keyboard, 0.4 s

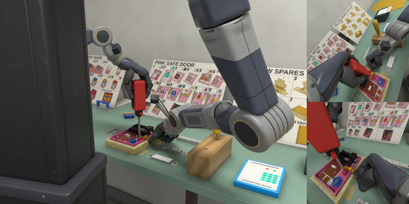R -10 400 923, -62 74 26, 39 0 92, 0, tips 21 44 81, 17 48 124, 6 44 75, -10 40 66, -22 39 60. L -54 231 930, 3 100 -3, -94 2 -33, 35, tips 17 -21 124, 21 -72 126, 4 -71 125, -13 -66 121, -28 -84 110. Base. Camera 428, 0 27 96, 100 1 0

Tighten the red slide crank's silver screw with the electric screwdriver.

L> r1 w1 q14 x15 thumb -1 1 0 index 0 1 -1
